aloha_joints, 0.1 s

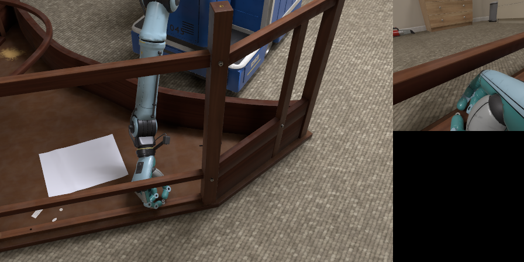R joints -15 105 26 23 -40 -30 74, 973 316 48, 2 64 -77, 100 -2 0, 3, tips 21 41 128, 21 72 130, 8 52 88, -12 48 78, -26 46 71. Camera 1666 823 1287, -60 -34 -72, -51 86 2
[-0.261, 1.832, 0.453, 0.407, -0.695, -0.520, 1.300, 0.03, 0.021, 0.041, 0.128, 0.021, 0.072, 0.130, 0.008, 0.052, 0.088, -0.012, 0.048, 0.078, -0.026, 0.046, 0.071]

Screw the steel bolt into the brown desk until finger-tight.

[-0.258, 1.839, 0.446, 0.407, -0.707, -0.525, 1.310, 0.02, 0.021, 0.041, 0.128, 0.021, 0.072, 0.130, 0.008, 0.052, 0.089, -0.012, 0.048, 0.078, -0.026, 0.046, 0.070]
